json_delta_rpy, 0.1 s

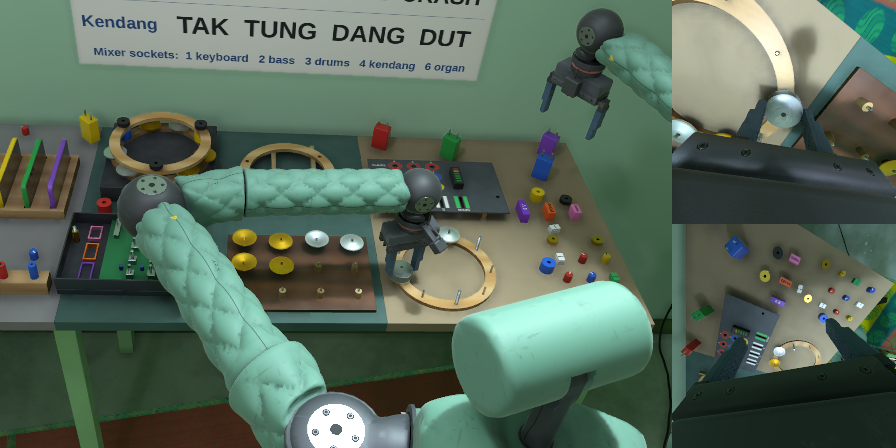R 922 -173 281, 0 0 -100, -68 -73 0, 110. L 663 135 32, 0 0 -100, -44 90 0, 48. Base. Camera -487 271 1166, 74 1 -67, 10 -99 10

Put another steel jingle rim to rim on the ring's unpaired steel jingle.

{"left": {"position": {"x": -0.1, "y": 0.0, "z": -2.1}, "grip": 0.39}}
